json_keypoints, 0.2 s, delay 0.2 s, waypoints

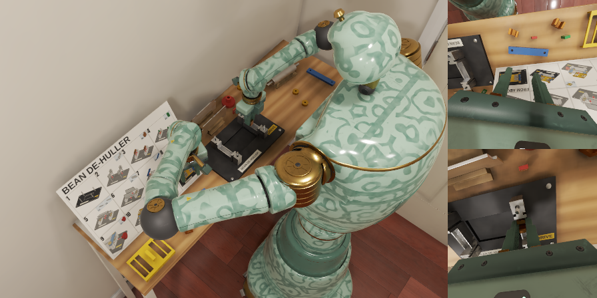R 400 -71 56, -1 0 -100, 1 -100 0, 15. L 371 268 138, -1 0 -100, 34 94 -1, 40. Base. Camera -138 708 1286, 36 -42 -83, -76 -65 0
{"right": {"points": [401.1, -71.0, 175.9, 400.4, -53.9, 55.9, 400.6, -88.5, 55.9]}, "left": {"points": [372.7, 268.7, 257.6, 381.6, 296.7, 137.5, 361.3, 240.3, 137.8]}, "base": [0.0, 0.0, 0.000]}

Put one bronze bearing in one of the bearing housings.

{"right": {"points": [404.1, -71.3, 171.0, 403.7, -56.1, 51.0, 403.5, -86.7, 51.0]}, "left": {"points": [373.0, 268.7, 258.1, 381.9, 296.6, 138.0, 361.5, 240.2, 138.3]}, "base": [-0.4, 0.3, -0.001]}
